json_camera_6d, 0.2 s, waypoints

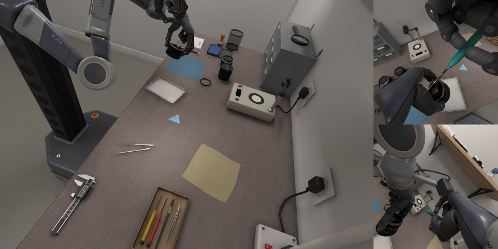R -32 -333 655, 29 71 64, 95 -29 -12, 0, tips 19 36 107, 20 54 108, 7 46 63, -10 43 56, -22 42 51. L -45 -302 792, -47 75 47, -87 -48 -10, 55, tips 15 -14 124, 23 -83 125, 5 -84 125, -10 -43 55, -22 -42 51. Camera 596, 16 -64 -75
{"right": {"position": [-0.032, -0.333, 0.655], "rotation": [-0.102, -0.646, 0.756, 0.950, -0.289, -0.118], "gripper": 0.000, "thumb": [0.019, 0.036, 0.107], "index": [0.020, 0.054, 0.108], "middle": [0.007, 0.046, 0.063], "ring": [-0.010, 0.043, 0.056], "little": [-0.022, 0.042, 0.051]}, "left": {"position": [-0.045, -0.302, 0.792], "rotation": [-0.155, 0.455, -0.877, -0.871, -0.482, -0.096], "gripper": 0.055, "thumb": [0.015, -0.014, 0.124], "index": [0.023, -0.083, 0.125], "middle": [0.005, -0.084, 0.125], "ring": [-0.010, -0.043, 0.055], "little": [-0.022, -0.042, 0.051]}}

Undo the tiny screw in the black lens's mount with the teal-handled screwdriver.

{"right": {"position": [-0.037, -0.307, 0.667], "rotation": [-0.080, -0.648, 0.757, 0.953, -0.273, -0.133], "gripper": 0.001, "thumb": [0.020, 0.041, 0.105], "index": [0.021, 0.047, 0.103], "middle": [0.007, 0.046, 0.063], "ring": [-0.010, 0.043, 0.056], "little": [-0.022, 0.042, 0.051]}, "left": {"position": [-0.045, -0.302, 0.791], "rotation": [-0.155, 0.456, -0.877, -0.871, -0.482, -0.097], "gripper": 0.040, "thumb": [0.018, -0.055, 0.111], "index": [0.021, -0.061, 0.122], "middle": [0.006, -0.063, 0.119], "ring": [-0.010, -0.044, 0.055], "little": [-0.021, -0.042, 0.051]}}
